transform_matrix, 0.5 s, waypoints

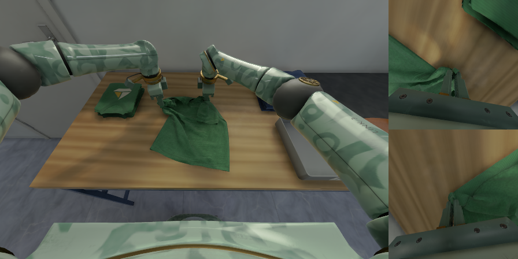R 661 -59 33, 21 1 -98, -98 1 -21, 4. L 598 150 60, 8 -2 -100, 97 23 7, 8. Base. Head 0 55. Camera 159 0 471, 57 0 -82, 0 -100 0
right matrix: -0.008 -0.978 0.208 0.661 -1.000 0.010 0.009 -0.059 -0.011 -0.208 -0.978 0.033; gripper: 0.004
left matrix: -0.223 0.972 0.079 0.598 0.974 0.225 -0.017 0.150 -0.034 0.074 -0.997 0.060; gripper: 0.008
base: 0.000 0.000 0.000
head: -0.001 0.961

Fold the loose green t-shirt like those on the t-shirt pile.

right matrix: -0.008 -0.978 0.209 0.661 -1.000 0.010 0.009 -0.059 -0.011 -0.208 -0.978 0.032; gripper: 0.000
left matrix: -0.226 0.971 0.076 0.587 0.974 0.228 -0.016 0.160 -0.033 0.071 -0.997 0.050
